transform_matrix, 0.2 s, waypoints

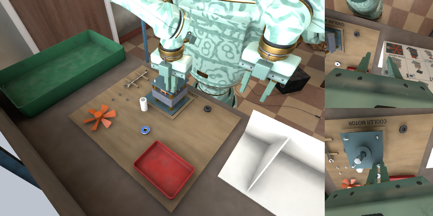R 432 39 954, 0 1 -100, -18 98 1, 9. L 353 260 1010, 1 0 -100, -1 100 0, 46. Base. Camera 777 320 1375, -47 -44 -76, -66 75 -3
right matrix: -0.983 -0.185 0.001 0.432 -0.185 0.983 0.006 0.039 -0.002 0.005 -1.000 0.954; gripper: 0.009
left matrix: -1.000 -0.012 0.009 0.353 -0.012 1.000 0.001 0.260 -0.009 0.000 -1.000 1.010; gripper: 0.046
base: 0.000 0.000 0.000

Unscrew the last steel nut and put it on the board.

right matrix: -0.767 -0.641 0.004 0.432 -0.641 0.767 0.003 0.039 -0.005 0.000 -1.000 0.957; gripper: 0.000
left matrix: -1.000 -0.001 0.002 0.352 -0.001 1.000 -0.001 0.259 -0.002 -0.001 -1.000 1.010
